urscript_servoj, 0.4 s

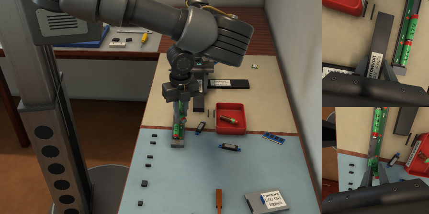R joints 71 14 -114 112 -70 -28 85, 347 -118 74, 0 0 -100, 98 22 0, 17. L joints 64 21 -108 85 -46 -10 48, 448 92 18, -6 -30 -95, -98 18 0, 41. Torso joints 845. Base. Camera 225 -989 779, 5 79 -61, 99 -10 -4
servoj([1.2376, 0.2505, -1.9905, 1.9596, -1.2250, -0.4863, 1.4762]) # right
rq_move(216) # right
servoj([1.1222, 0.3697, -1.8829, 1.4899, -0.8099, -0.1738, 0.8351]) # left
rq_move(159) # left
set_torso([0.845])
set_base([0.000, 0.000, 0.0000])

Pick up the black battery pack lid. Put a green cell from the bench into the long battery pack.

servoj([1.2433, 0.1283, -2.0273, 1.9010, -1.1978, -0.4638, 1.9181]) # right
rq_move(255) # right
servoj([1.1239, 0.3693, -1.8824, 1.4928, -0.8127, -0.1752, 0.8383]) # left
rq_move(168) # left
set_torso([0.844])
set_base([0.000, 0.000, 0.0001])
